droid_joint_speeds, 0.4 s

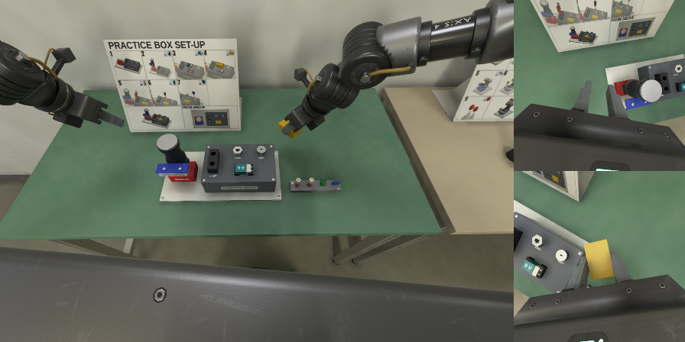R joints 106 18 -120 104 -42 -7 -53, 572 -60 149, 30 32 -90, 73 -68 0, 38. L joints 109 73 -99 127 -72 -6 -54, 482 401 229, 43 -13 -89, -30 -95 0, 27. Torso joints 760. Head 5 58. Camera 118 6 621, 52 4 -85, 8 -100 0

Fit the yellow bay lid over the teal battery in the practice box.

[0.03, -0.28, 0.07, 0.12, 0.19, 0.29, -0.72, 1.00, 0.01, 0.00, 0.00, 0.00, -0.01, 0.01, 0.00, 0.75, -0.004, 0.00, 0.00]
